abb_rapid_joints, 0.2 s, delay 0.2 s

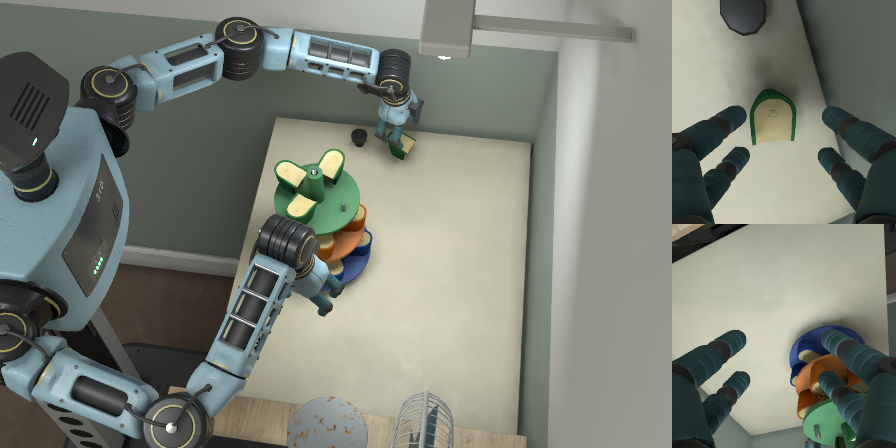R joints 76 18 -65 96 -103 101 93, 464 3 259, 6 16 -99, -93 36 0, 55, tips 19 -36 131, 19 36 131, -19 36 131, -19 -36 131. L joints 72 53 -84 50 -103 73 67, 560 524 84, 7 17 -98, 37 91 18, 55, tips 19 36 131, 19 -36 131, -19 -36 131, -19 36 131. Torso joints 758. Base. Camera 670 -664 1537, -12 53 -84, 99 16 -4
T_ROB_R: MoveAbsJ [76.3,18.2,-65.3,95.6,-102.7,101.2,93.0], vmax, fine, tool0;
T_ROB_R: g_MoveTo 54.9;
T_ROB_R: Set_thumb [19.2,-35.5,130.7];
T_ROB_R: Set_index [18.6,35.6,131.2];
T_ROB_R: Set_middle [-18.6,36.3,130.9];
T_ROB_R: Set_ring [-18.6,-36.3,131.2];
T_ROB_L: MoveAbsJ [72.2,53.4,-83.7,50.2,-103.1,72.5,67.4], vmax, fine, tool0;
T_ROB_L: g_MoveTo 55.4;
T_ROB_L: Set_thumb [18.8,35.9,130.6];
T_ROB_L: Set_index [18.6,-35.7,131.2];
T_ROB_L: Set_middle [-18.6,-36.3,131.0];
T_ROB_L: Set_ring [-18.6,36.3,131.1];
Set_torso [758.1];
Set_base [0.0,0.0,0.0];

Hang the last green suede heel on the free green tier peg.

T_ROB_R: MoveAbsJ [76.2,18.2,-65.3,95.5,-102.7,101.2,93.0], vmax, fine, tool0;
T_ROB_R: g_MoveTo 55.5;
T_ROB_R: Set_thumb [19.1,-36.3,130.7];
T_ROB_R: Set_index [18.6,36.5,130.7];
T_ROB_R: Set_middle [-18.6,36.0,130.9];
T_ROB_R: Set_ring [-18.6,-36.4,131.1];
T_ROB_L: MoveAbsJ [71.7,52.4,-84.0,49.2,-103.5,71.8,67.8], vmax, fine, tool0;
T_ROB_L: g_MoveTo 59.0;
T_ROB_L: Set_thumb [18.8,38.9,130.6];
T_ROB_L: Set_index [18.6,-38.7,131.2];
T_ROB_L: Set_middle [-18.6,-39.3,131.1];
T_ROB_L: Set_ring [-18.6,39.3,131.1];
Set_base [-0.1,0.1,0.0];
